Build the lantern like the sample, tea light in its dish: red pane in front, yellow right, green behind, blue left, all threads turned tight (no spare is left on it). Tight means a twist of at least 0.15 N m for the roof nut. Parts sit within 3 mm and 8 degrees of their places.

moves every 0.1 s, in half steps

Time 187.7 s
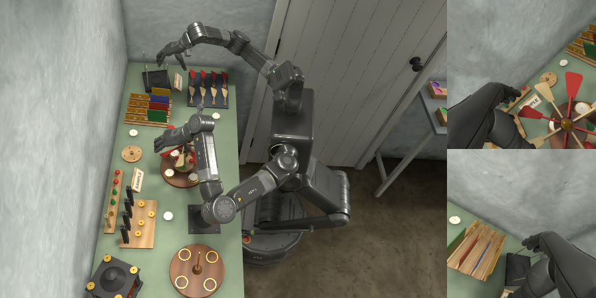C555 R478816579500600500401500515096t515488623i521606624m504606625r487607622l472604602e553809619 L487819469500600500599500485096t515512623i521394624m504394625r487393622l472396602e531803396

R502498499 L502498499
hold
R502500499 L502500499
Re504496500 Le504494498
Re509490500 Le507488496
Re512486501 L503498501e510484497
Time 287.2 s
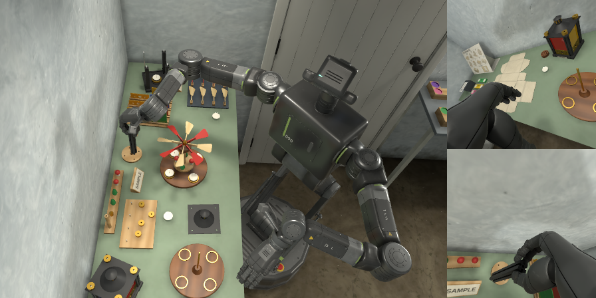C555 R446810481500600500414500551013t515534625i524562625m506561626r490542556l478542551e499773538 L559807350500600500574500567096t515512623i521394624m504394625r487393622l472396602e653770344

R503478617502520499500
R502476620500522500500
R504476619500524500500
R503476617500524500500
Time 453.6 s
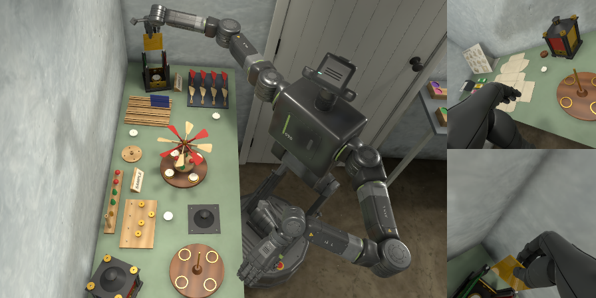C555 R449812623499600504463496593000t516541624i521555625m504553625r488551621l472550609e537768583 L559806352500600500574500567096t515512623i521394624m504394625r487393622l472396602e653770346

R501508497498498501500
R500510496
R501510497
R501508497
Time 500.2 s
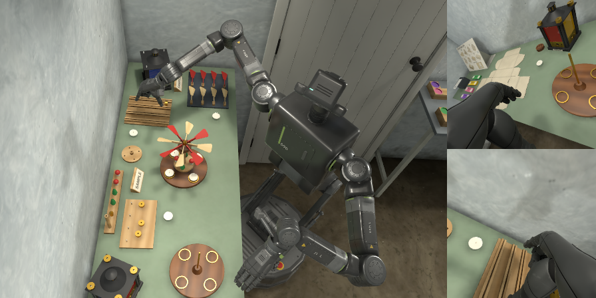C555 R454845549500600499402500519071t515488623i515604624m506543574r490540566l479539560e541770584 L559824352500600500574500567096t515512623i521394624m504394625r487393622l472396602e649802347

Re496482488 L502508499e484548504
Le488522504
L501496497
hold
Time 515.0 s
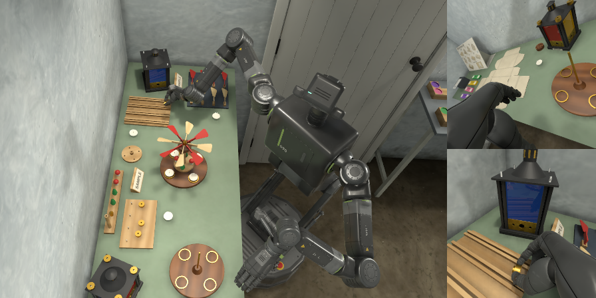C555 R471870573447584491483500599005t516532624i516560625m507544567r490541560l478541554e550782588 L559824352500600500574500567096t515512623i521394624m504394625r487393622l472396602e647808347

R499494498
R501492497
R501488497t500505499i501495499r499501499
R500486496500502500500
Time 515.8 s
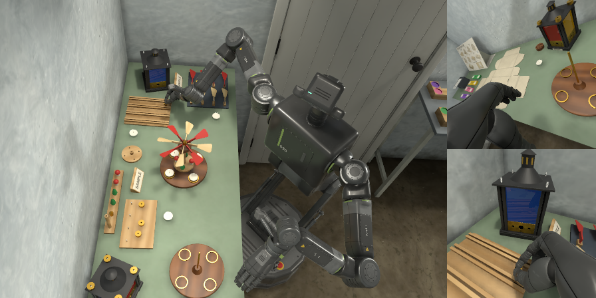C555 R472866570446584493488500599000t516539623i517552623m507544566r490542559l478541553e550781587 L559824352500600500574500567096t515512623i521394624m504394625r487393622l472396602e646808347

hold
Rt500501502i500500502
Rt500503501i500497501m500500502r500500502l500500502
R499494498t500495500i499505500
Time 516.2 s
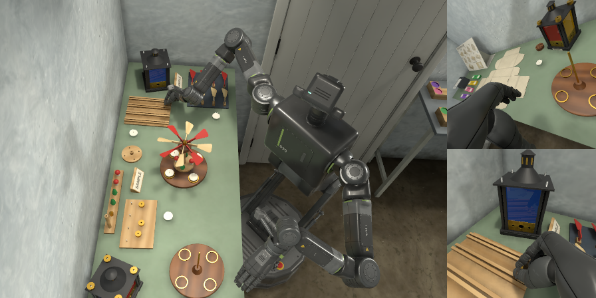C555 R471866570446584494489500599000t515540625i516554626m506544574r490540566l479539560e549782587 L559824352500600500574500567096t515512623i521394624m504394625r487393622l472396602e646808347

R499488498502496499500t500488500i499513500
R498482501505490497500t500485499i498518500
R498486501510482493500t500489500i499511500
R497490499514474488500t500495500i500504499
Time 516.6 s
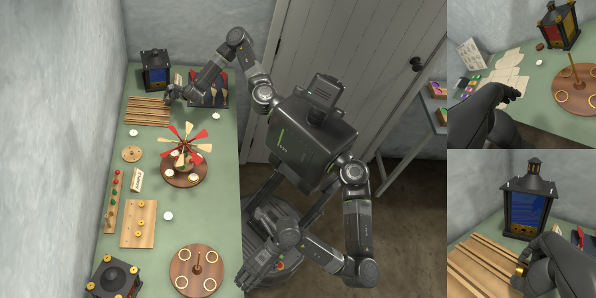C555 R471864570449586493480496598016t515526624i515569626m506544574r490540566l479539560e550780587 L559824352500600500574500567096t515512623i521394624m504394625r487393622l472396602e646808347

R497494499516468487500
R497496499518466487500
R497496499518468487500
R497496499516468487500
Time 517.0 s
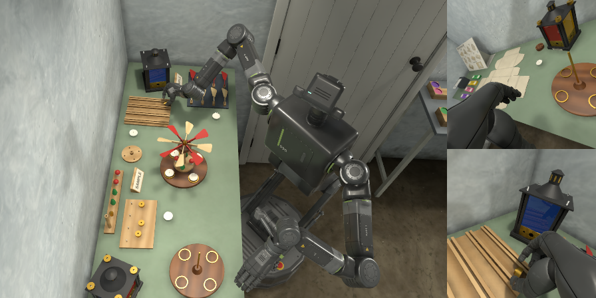C555 R471864570460591494458488590016t515525624i515568625m506544574r490540566l479539560e551776587 L559824352500600500574500567096t515512623i521394624m504394625r487393622l472396602e646808347

R496494500517468489500
R497496499519468488500
R497496499518468487500
R497496499518466487500
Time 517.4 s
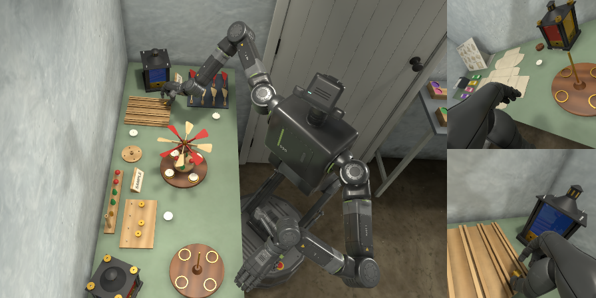C555 R470863571469595497437482576016t515525624i515568625m506544574r490540566l479539560e551772587 L559824352500600500574500567096t515512623i521394624m504394625r487393622l472396602e646808347

R497496499516466487500
R497496499516468487500
R497496499518468487500
R497496499518468487500
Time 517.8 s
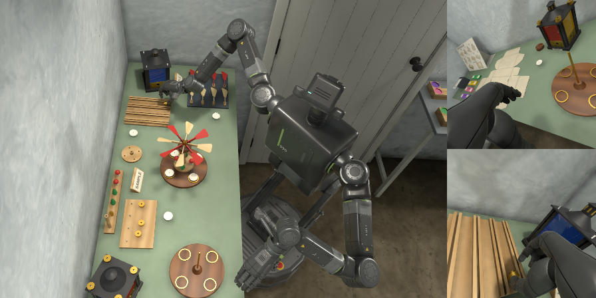C555 R470863571478598502420481556016t515525624i515568625m506544574r490540566l479539560e550768586 L559824352500600500574500567096t515512623i521394624m504394625r487393622l472396602e646808347

R499496498518468487500
R499496498516468487500
R497498499516466487500
R497498499516466487500
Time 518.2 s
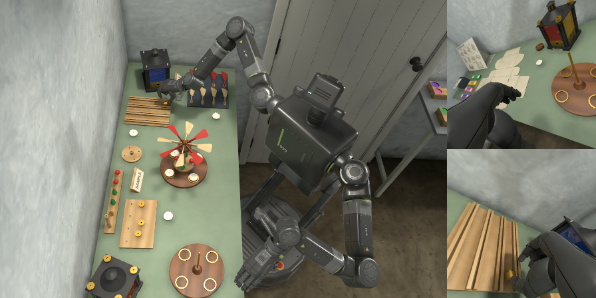C555 R470863572486599509408483534016t515525624i515568625m506544574r490540566l479539560e549764584 L559824352500600500574500567096t515512623i521394624m504394625r487393622l472396602e646808347

R496498497518468487500
R498496496518468487500
R499496498518468487500
R499498498516468487500
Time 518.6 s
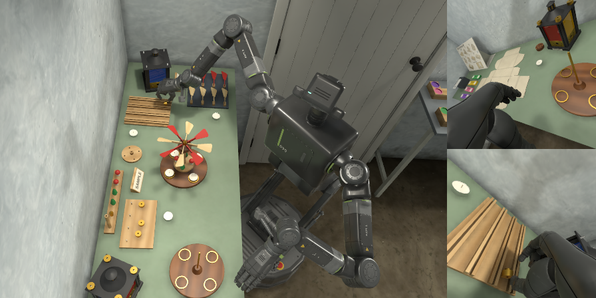C555 R470863572492598519401490511016t515525624i515568625m506544574r490540566l479539560e546760582 L559824352500600500574500567096t515512623i521394624m504394625r487393622l472396602e647808347

R499498498516468487500
R499498498517468489500
R497498499515474490500
R499498498512480492500
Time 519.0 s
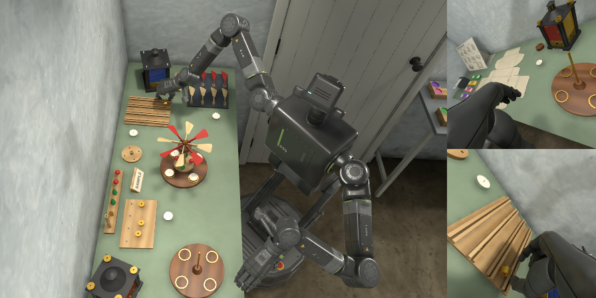C555 R469863572495596528401497490016t515525624i515568625m506544574r490540566l479539560e542756579 L559824352500600500574500567096t515512623i521394624m504394625r487393622l472396602e647808347

R501498497506486495500
R501498497503490496500
R499498498502496499500
hold
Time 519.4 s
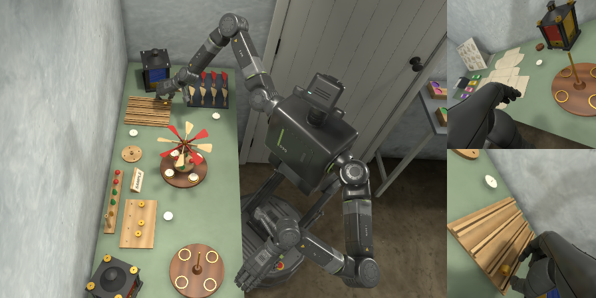C555 R469863572495595530401500484016t515525624i515568625m506544574r490540566l479539560e541755578 L559824352500600500574500567096t515512623i521394624m504394625r487393622l472396602e647808347

hold
R503506496500506500500
R504514496501510497500
R504518496501508497500
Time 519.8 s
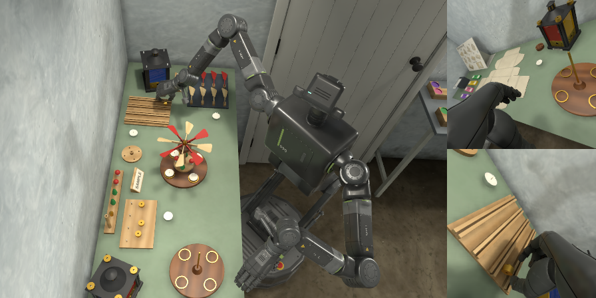C555 R470865572497595531401501488016t515525624i515568625m506544574r490540566l479539560e540756578 L559824352500600500574500567096t515512623i521394624m504394625r487393622l472396602e647808347

R501516497500504500500
R501516497
R501516497
R501518497
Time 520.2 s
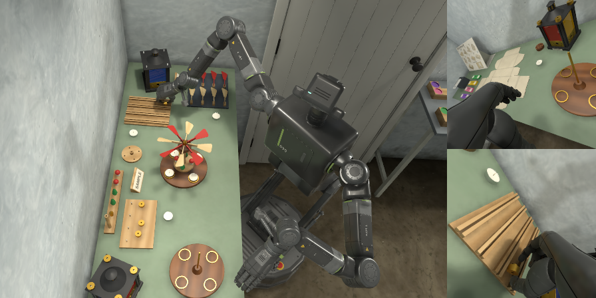C555 R470869572497595530401500489016t515525624i515568625m506544574r490540566l479539560e538759578 L559824352500600500574500567096t515512623i521394624m504394625r487393622l472396602e647808347

R501516497
R501510497
hold
hold
Rt500503500i500499500
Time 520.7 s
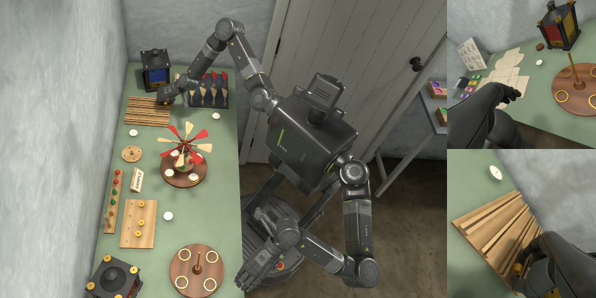C555 R470871572497595530401500489016t515525624i515568625m506544574r490540566l479539560e538761579 L559824352500600500574500567096t515512623i521394624m504394625r487393622l472396602e647808347

Rt500506500i500496500
hold
Rt500505500i500496500
Rt500504500i500496500
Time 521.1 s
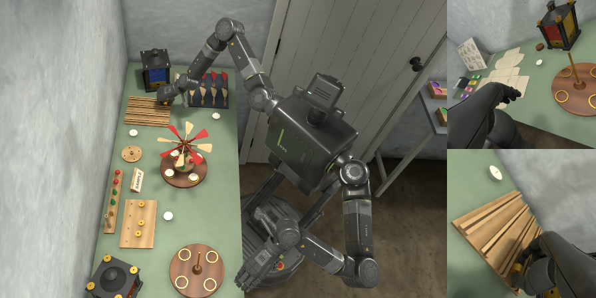C555 R470871572497595530401500489008t515531624i516564625m506544574r490540566l479539560e538761579 L559824352500600500574500567096t515512623i521394624m504394625r487393622l472396602e647808347

Rt500504500i500496500
Rt500505500i500496500
Rt500505500i500496500
R499498498t500501500i500499500
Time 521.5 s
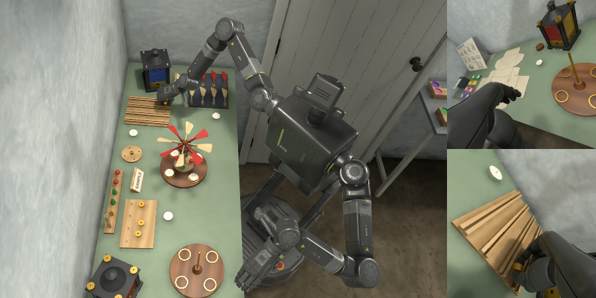C555 R470871572497595530401500489003t515534625i516562626m506544574r490540566l479539560e538761579 L559824352500600500574500567096t515512623i521394624m504394625r487393622l472396602e647808347

Rt500505498i500495498r500500499l500500499
Rt501509497i502491497m500500497r500500497l501500497
Rt501512496i502489496
Rm500500497r500500497l501501497
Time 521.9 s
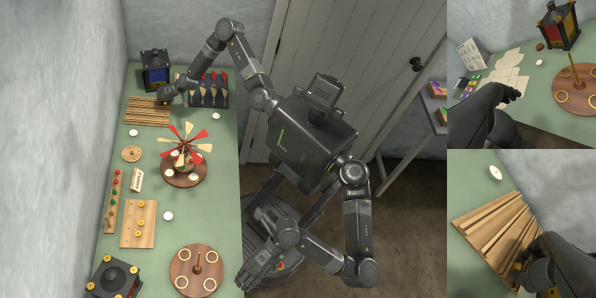C555 R470871572497595530401500489002t515535624i516560625m506544571r490540563l479539557e537761579 L559824352500600500574500567096t515512623i521394624m504394625r487393622l472396602e647808347

Rm500500497r500500497l501501497
Rm500500497
Rm500500497r500500497l500500498
Rm500500497r500501497l500500498
hold
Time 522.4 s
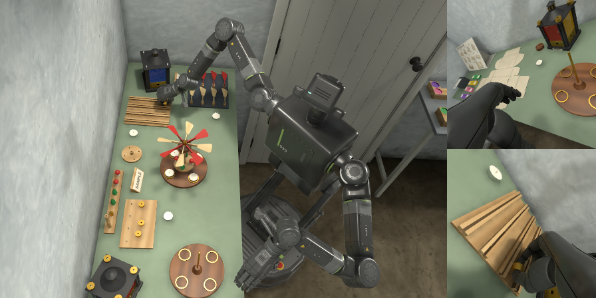C555 R470871572497595530401500489002t515536624i516560625m506544568r490540559l479540554e537761579 L559824352500600500574500567096t515512623i521394624m504394625r487393622l472396602e647808347

Rm500500497r500501498l500501498
hold
Rm500500497r500501498
hold
R501492497m500501498r500501499l500501499
R501482497
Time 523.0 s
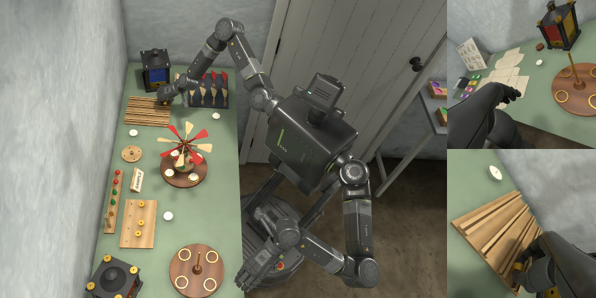C555 R470871572497595530401500489002t515536624i516560625m506544563r490542557l478541552e538761579 L559824352500600500574500567096t515512623i521394624m504394625r487393622l472396602e647808347

R501472497
R503470496r499501499
R509476487500498500500
R519484475502492499500
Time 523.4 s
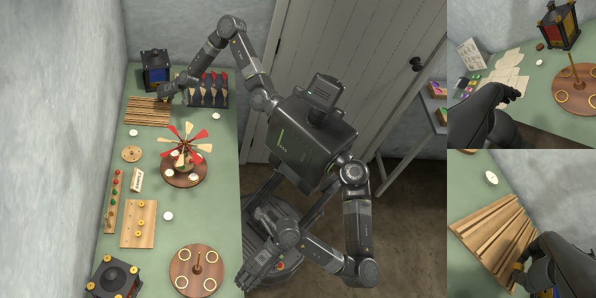C555 R470867572497595530401500489002t515536624i516560625m506545563r490542556l478542551e539757578 L559824352500600500574500567096t515512623i521394624m504394625r487393622l472396602e647808347

R530492454500484500500
R542496437500476500500
R553498422500472500500
R557500418500470500500
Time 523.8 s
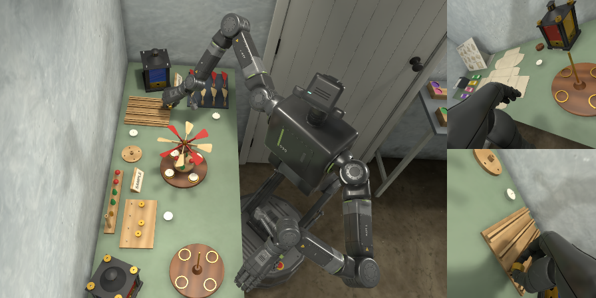C555 R478865560492595530403500474002t515536624i516560625m506545563r490543556l478542551e543756580 L559824352500600500574500567096t515512623i521394624m504394625r487393622l472396602e647808347

R552500425500472500500
R541504439500478500500
R527510460500484500500
R514516475
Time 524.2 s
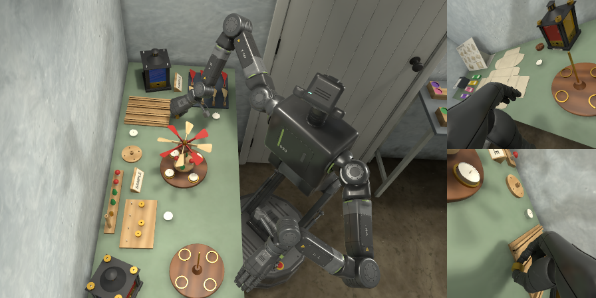C555 R487867547487595529409500459002t515536624i516560625m506545563r490543556l478542551e545758581 L559824352500600500574500567096t515512623i521394624m504394625r487393622l472396602e646808347

R507520487
R502522495
R501520497
hold
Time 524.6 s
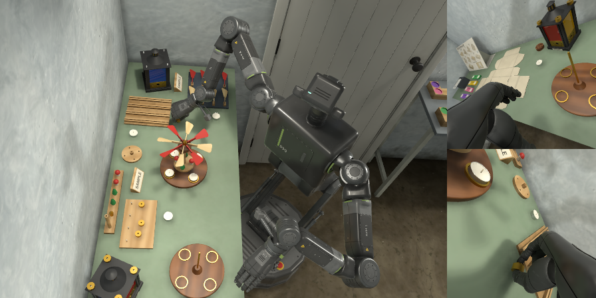C555 R488871546487595528409500458002t515536624i516560625m506545563r490543556l478542551e543762581 L559824352500600500574500567096t515512623i521394624m504394625r487393622l472396602e646808347

hold
hold
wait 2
R500498500
R501498502
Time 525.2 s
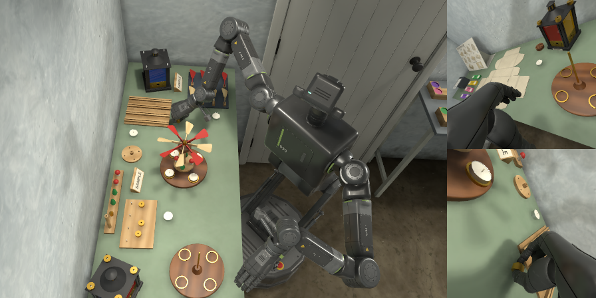C555 R488872546487595528409500458002t515536624i516560625m506545563r490543556l478542551e542762581 L559824352500600500574500567096t515512623i521394624m504394625r487393622l472396602e646808347

hold
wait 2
R501500497
R501504497
R501506497
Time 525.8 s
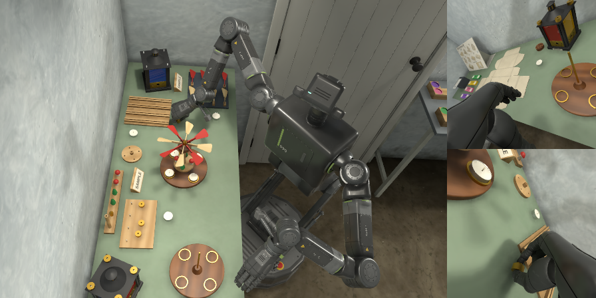C555 R488872546487595528409500458002t515536624i516560625m506545563r490543556l478542551e542762581 L559824352500600500574500567096t515512623i521394624m504394625r487393622l472396602e647808347

R499506498
R499504498
hold
R501500497
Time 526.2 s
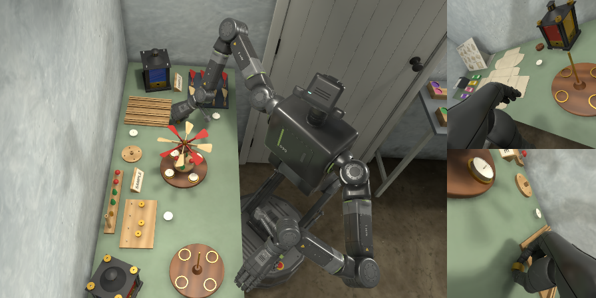C555 R488873546487595528409500458002t515536624i516560625m506545563r490543556l478542551e542763581 L559824352500600500574500567096t515512623i521394624m504394625r487393622l472396602e647808347

R501502497
hold
hold
Rt502511496i501490497
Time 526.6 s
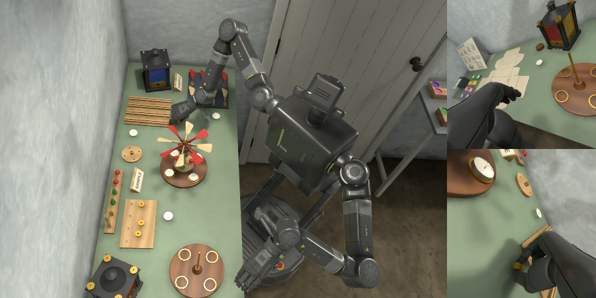C555 R488874546487595528409500458002t515536624i516560625m506545563r490543556l478542551e541764581 L559824352500600500574500567096t515512623i521394624m504394625r487393622l472396602e647808347

hold
hold
hold
hold
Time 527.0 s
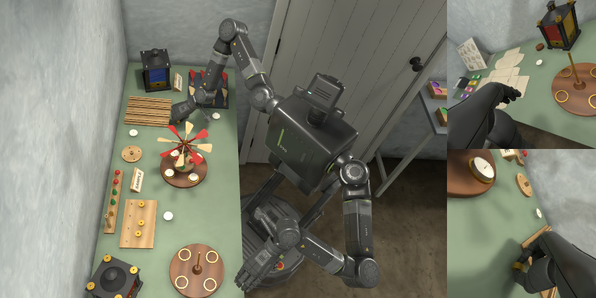C555 R488874546487595528409500458002t515536624i516561625m506545563r490543556l478542551e541764581 L559824352500600500574500567096t515512623i521394624m504394625r487393622l472396602e646808347

hold
Rt501505499i501495499
Rt499500500i500499500
Rt500499500i500501500
R500498500t500499500i500502500
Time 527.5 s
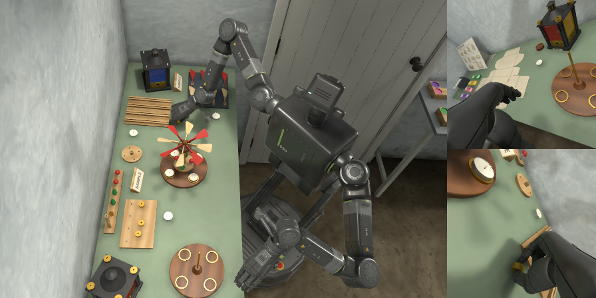C555 R488874546487595528409500458004t515534624i515562625m506545563r490543556l478542551e541764581 L559824352500600500574500567096t515512623i521394624m504394625r487393622l472396602e646808347

Rt501498500i500502500
R500496500t500501500i500499500
R501486497t500495500i500504500m500500501r500500501
R501472497t500488500i500510500m500500502r500497503l500500503
